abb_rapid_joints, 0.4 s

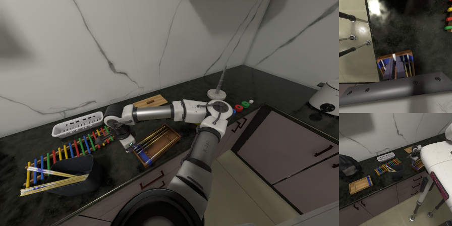R joints 50 95 -86 133 -84 89 -36, 575 102 974, 0 1 -100, 87 49 0, 6. Torso joints 682. Base. Head -14 43. Camera 251 -20 1479, 71 -17 -68, -24 -97 0
MoveAbsJ [50.3,94.8,-85.7,133.1,-83.5,89.3,-36.2], vmax, fine, tool0;
g_MoveTo 6.1;
Set_torso [681.7];
Set_base [0.0,0.0,0.0];
Set_head [-13.7,42.9];

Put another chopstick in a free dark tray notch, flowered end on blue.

MoveAbsJ [57.2,92.1,-92.0,133.1,-89.7,87.1,-43.9], vmax, fine, tool0;
g_MoveTo 0.0;
Set_base [0.0,0.1,0.0];
